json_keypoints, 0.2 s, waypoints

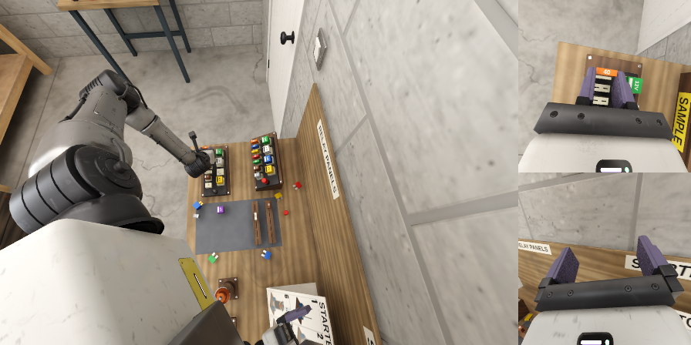R 196 -156 393, 92 -11 38, -19 -97 17, 94. L 227 532 77, 34 62 -71, 88 -47 0, 28. Base. Head 56 69. Camera 191 47 906, 20 30 -93, 83 -56 0
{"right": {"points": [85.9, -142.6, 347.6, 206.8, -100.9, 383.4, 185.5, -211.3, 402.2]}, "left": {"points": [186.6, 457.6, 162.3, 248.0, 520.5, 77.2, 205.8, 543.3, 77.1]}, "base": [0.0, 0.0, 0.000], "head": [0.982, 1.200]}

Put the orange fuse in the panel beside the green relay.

{"right": {"points": [85.9, -142.6, 347.9, 206.9, -101.0, 383.8, 185.6, -211.4, 402.6]}, "left": {"points": [186.8, 457.6, 148.4, 245.3, 522.0, 63.1, 208.6, 541.8, 63.2]}, "head": [0.980, 1.200]}
